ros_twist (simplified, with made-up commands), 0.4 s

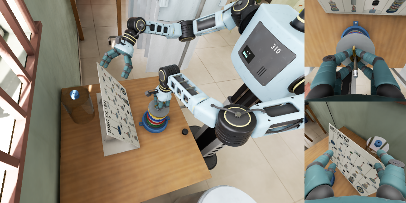R 645 -166 325, 51 60 -62, 76 -66 -1, 99, tips 19 -58 131, 19 58 131, -19 58 131, -19 -58 131. L 433 -44 188, 0 0 -100, 11 -99 0, 0, tips 19 5 130, 19 -10 130, -19 -5 130, -19 11 131. Base. Camera 648 372 848, -22 -54 -81, -97 20 13

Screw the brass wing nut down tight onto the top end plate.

right_twist: {linear: {x: 0.000, y: 0.000, z: 0.000}, angular: {x: 0.00, y: 0.00, z: 0.00}}
right_gripper: {position: 0.100}
right_thumb: {thumb_x: 0.000, thumb_y: 0.000, thumb_z: 0.000}
right_index: {index_x: 0.000, index_y: 0.000, index_z: 0.000}
right_middle: {middle_x: 0.000, middle_y: 0.000, middle_z: 0.000}
right_ring: {ring_x: 0.000, ring_y: 0.000, ring_z: 0.000}
left_twist: {linear: {x: 0.000, y: 0.000, z: 0.002}, angular: {x: 0.00, y: -0.01, z: -0.73}}
left_gripper: {position: 0.000}
left_thumb: {thumb_x: 0.000, thumb_y: 0.000, thumb_z: 0.000}
left_index: {index_x: 0.000, index_y: 0.000, index_z: 0.000}
left_middle: {middle_x: 0.000, middle_y: 0.000, middle_z: 0.000}
left_ring: {ring_x: 0.000, ring_y: 0.000, ring_z: 0.000}
cmd_vel: {linear: {x: 0.000, y: 0.000}, angular: {z: 0.000}}
